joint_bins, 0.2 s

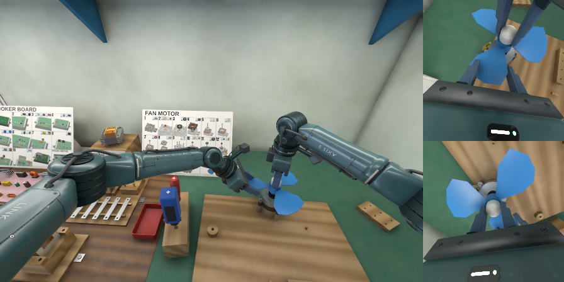R joints 71 30 -68 74 -109 98 152, 555 -190 157, 0 0 -100, -93 38 0, 30. L joints 78 10 -98 66 111 -33 -42, 559 -116 130, 17 -72 -67, -98 -17 -6, 58. Torso joints 437. Base. Camera 115 6 586, 84 4 -54, 5 -100 0

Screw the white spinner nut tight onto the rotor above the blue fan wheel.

128 128 129 129 128 128 133 0 130 130 129 133 125 133 129 130 128 128 128 128
